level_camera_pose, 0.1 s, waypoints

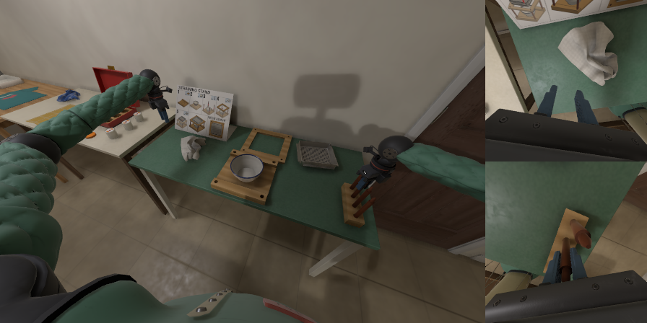R 505 560 406, 0 100 0, 97 0 26, 17. L -438 479 811, 0 100 0, 72 0 -69, 35. Base. Camera 682, 0 71 70, 100 0 0
R626640352500600500597500526017 L391620453500600500572500431035 B500500500

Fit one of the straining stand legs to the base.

R626639352500600500597500526000 B501500500
